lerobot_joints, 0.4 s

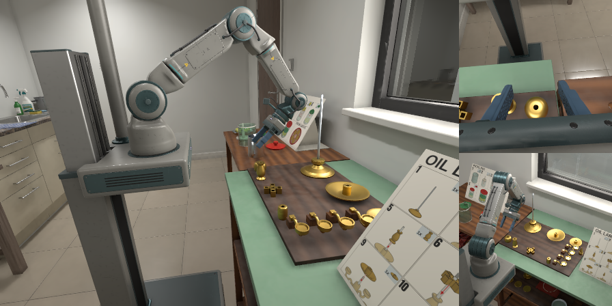R joints -16 52 -1 92 12 80 8, 441 144 142, -71 1 -71, 1 100 0, 67. Torso joints 605. Base. Camera 224 -772 422, 10 94 -32, 99 -13 -6
{"j1.pos": -15.5, "j2.pos": 51.7, "j3.pos": -1.0, "j4.pos": 92.5, "j5.pos": 11.7, "j6.pos": 80.2, "j7.pos": 8.2, "grip.pos": 61, "t1.pos": 605.3, "forward.pos": 0.0, "left.pos": 0.0, "turn_left.pos": 0.0}

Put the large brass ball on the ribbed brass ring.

{"j1.pos": -20.8, "j2.pos": 59.8, "j3.pos": -0.1, "j4.pos": 86.3, "j5.pos": -2.6, "j6.pos": 79.2, "j7.pos": -2.1, "grip.pos": 66, "t1.pos": 605.4, "forward.pos": -0.1, "left.pos": 0.0, "turn_left.pos": 0.0}
